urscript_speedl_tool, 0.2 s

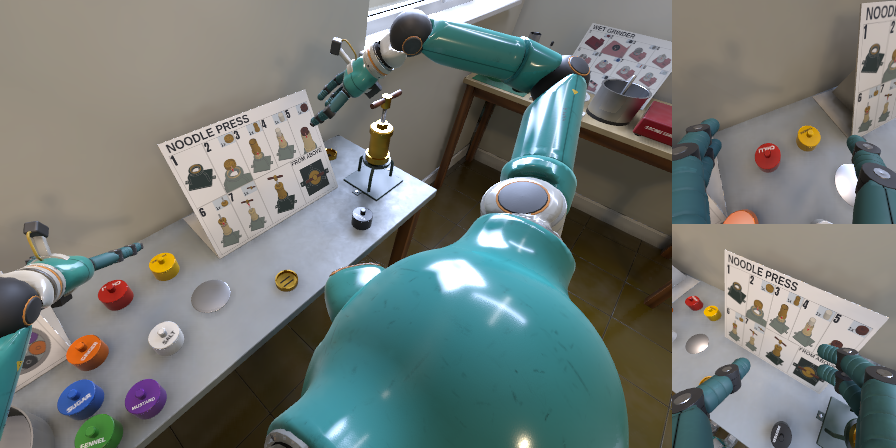R -15 361 683, -65 73 20, 23 -7 97, 69, tips 0 -44 146, 12 42 147, -12 43 147. L -419 494 365, -23 60 77, 96 0 29, 126, tips 0 75 145, 12 -74 147, -12 -74 147. Base. Camera 691, 3 73 68, 100 -5 0

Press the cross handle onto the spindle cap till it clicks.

speedl(in_tool([-0.010, -0.063, 0.058, 0.00, 0.20, 0.28]), a=5) # right
rq_move(114) # right
set_thumb([0.000, 0.000, 0.000]) # right
set_index([0.000, 0.000, 0.000]) # right
set_middle([0.000, 0.000, 0.000]) # right
speedl(in_tool([0.000, 0.000, 0.000, 0.00, 0.00, 0.00]), a=5) # left
rq_move(0) # left
set_thumb([0.000, 0.000, 0.000]) # left
set_index([0.000, 0.000, 0.000]) # left
set_middle([0.000, 0.000, 0.000]) # left
set_base([0.000, 0.000, 0.00])
